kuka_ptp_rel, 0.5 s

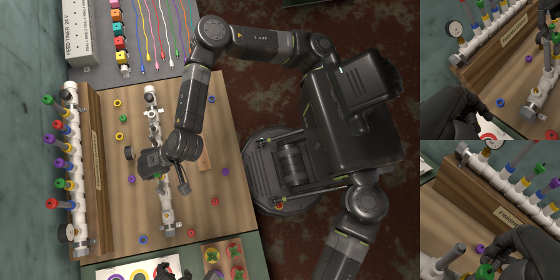R joints 116 12 -96 84 71 -78 76, 593 27 143, 0 0 -100, 100 -1 0, 16, tips 15 32 124, 25 63 125, 5 63 125, -10 43 56, -22 42 51. L joints 83 54 -45 82 92 -84 -1, 575 303 163, -12 -21 -97, -87 50 0, 26, tips 15 -19 124, 15 -76 125, 6 -44 74, -10 -41 66, -21 -40 59. Torso joints 179. Base. Camera 464 193 991, -6 -27 -96, -98 19 0

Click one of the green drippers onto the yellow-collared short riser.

R: PTP_REL {A1 -1.21, A2 0.13, A3 -0.59, A4 0.55, A5 -1.30, A6 0.70, A7 0.88}
R: GRIP(1.4)
R: SET_index({index_x -0.2, index_y -1.0, index_z -0.8})
L: GRIP(26.0)
